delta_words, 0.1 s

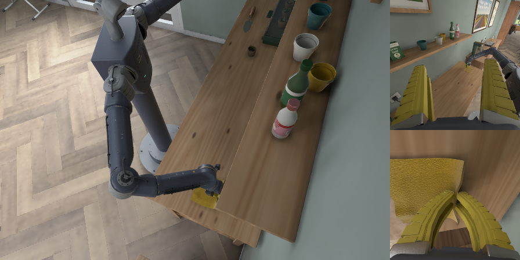R 16 1234 286, 22 97 -10, 89 -24 -39, 2. L 30 514 1176, 24 14 -96, -96 -12 -26, 110. Camera 1260, -8 88 47, 100 9 0

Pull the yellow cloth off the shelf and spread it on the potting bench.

R right 2 up 1 near 1 tipaway 0 open 34 L right 0
